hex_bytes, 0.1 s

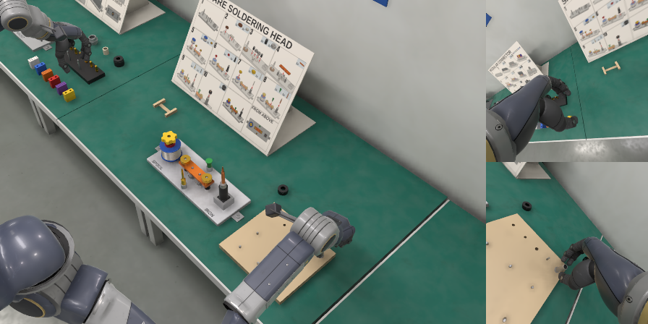R 174 1044 684, 0 100 0, 53 0 84, 22, tips 15 28 124, 24 65 126, 6 66 126, -10 40 66, -21 39 59. L -442 904 1166, 0 100 -1, -53 -1 -85, 48, tips 15 -15 124, 24 -78 125, 6 -78 125, -10 -40 66, -21 -39 60. Base. Camera 1097, 0 74 67, 100 0 0

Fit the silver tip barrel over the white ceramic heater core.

800800800800800800DBD80080D8008007F38008008008008008008008008008008008008008008008007DB800800800800800800800800800800800800800800800800800800
